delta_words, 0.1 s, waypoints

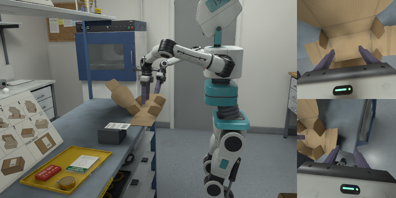R 48 473 1859, -27 85 -45, 16 50 85, 60. L -32 429 1555, -8 100 2, 23 0 97, 100. Base. Camera 1400, -1 26 96, 100 3 0

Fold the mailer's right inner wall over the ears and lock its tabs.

R left 1 up 1 near 1 tipnear 1 L right 1 up 24 near 17 tipnear 1 cw 15 tipright 1 B500500500
